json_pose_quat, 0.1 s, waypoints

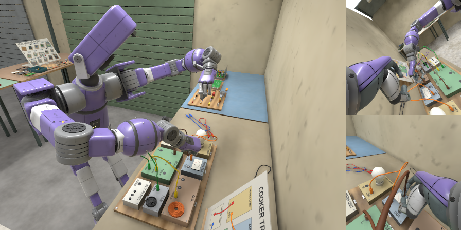R 457 219 122, -29 25 -92, 65 76 0, 0, tips 17 36 106, 20 53 109, 6 45 63, -11 43 56. L 411 354 311, 20 -22 -95, -42 86 -29, 13, tips 18 -27 107, 18 -67 107, 7 -43 75, -10 -40 66. Base. Camera 868 -306 694, -60 62 -50, 71 70 1
{"right": {"position": [0.457, 0.219, 0.122], "rotation": [0.183, -0.338, -0.921, -0.070], "gripper": 0.000, "thumb": [0.017, 0.036, 0.106], "index": [0.020, 0.053, 0.109], "middle": [0.006, 0.045, 0.063], "ring": [-0.011, 0.043, 0.056]}, "left": {"position": [0.411, 0.354, 0.311], "rotation": [0.074, -0.229, 0.962, -0.132], "gripper": 0.013, "thumb": [0.018, -0.027, 0.107], "index": [0.018, -0.067, 0.107], "middle": [0.007, -0.043, 0.075], "ring": [-0.010, -0.040, 0.066]}, "base": [0.000, 0.000, 0.000]}

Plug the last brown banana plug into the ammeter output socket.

{"right": {"position": [0.458, 0.219, 0.096], "rotation": [0.174, -0.333, -0.923, -0.079], "gripper": 0.001, "thumb": [0.019, 0.046, 0.101], "index": [0.021, 0.042, 0.101]}, "left": {"position": [0.429, 0.385, 0.284], "rotation": [0.077, -0.280, 0.948, -0.130], "gripper": 0.014, "thumb": [0.018, -0.028, 0.107], "index": [0.017, -0.068, 0.108], "ring": [-0.010, -0.041, 0.066]}}
